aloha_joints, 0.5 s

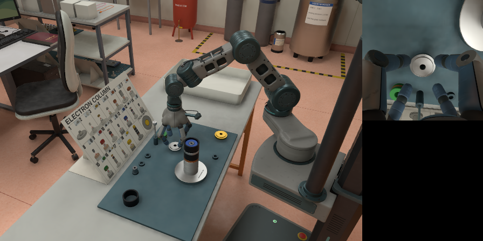R joints 40 -82 34 93 0 53 -26, 506 179 68, 0 0 -100, 38 93 0, 63, tips 0 -41 157, 41 0 157, 0 41 157, -41 0 158. Torso joints 566. Camera -106 949 890, 48 -64 -59, -80 -60 0
[0.693, -1.424, 0.600, 1.619, 0.000, 0.925, -0.452, 0.39, 0.000, -0.041, 0.157, 0.041, 0.000, 0.157, 0.000, 0.041, 0.157, -0.041, 0.000, 0.158, 0.566]

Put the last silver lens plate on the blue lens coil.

[0.694, -1.425, 0.628, 1.629, 0.001, 0.885, -0.451, 0.39, 0.000, -0.041, 0.157, 0.041, 0.000, 0.157, 0.000, 0.041, 0.157, -0.042, 0.000, 0.157, 0.566]
